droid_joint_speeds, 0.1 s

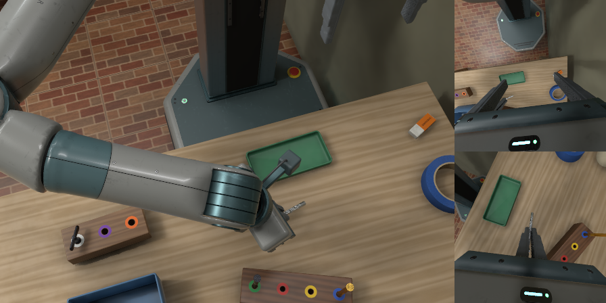R joints 87 45 -97 108 -79 65 -45, 555 -143 861, -8 38 -92, 97 23 1, 6. L joints 163 5 -137 132 157 -41 59, 358 52 1083, 0 0 -100, 0 100 0, 128. Torso joints 657. Camera 764 -302 1671, -40 12 -91, 29 96 0

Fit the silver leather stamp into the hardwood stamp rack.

[0.50, -0.36, -0.28, -0.11, -0.12, 0.45, 0.24, 1.00, 0.01, 0.01, 0.01, -0.02, 0.01, -0.04, 0.00, 0.00, -0.011]
